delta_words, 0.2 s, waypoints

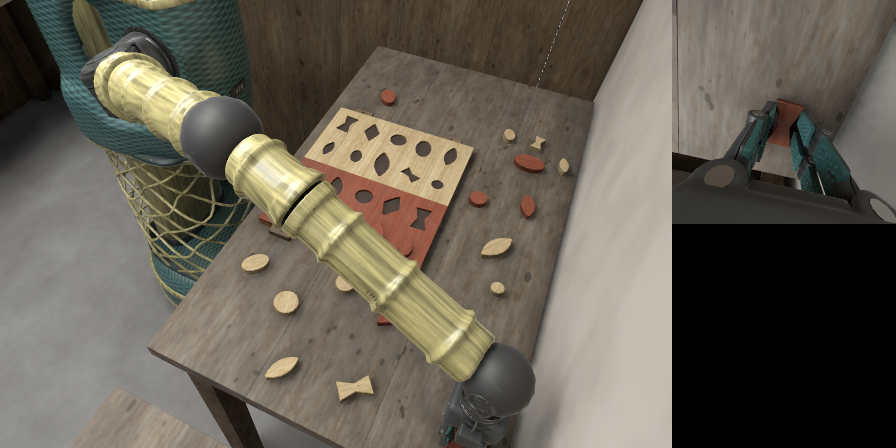R 201 826 233, 1 100 0, 90 -1 -44, 30. Base. Camera 852, 0 78 62, 100 0 0

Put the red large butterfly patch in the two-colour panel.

R up 14 away 1 tipaway 0 close 30 B500500500
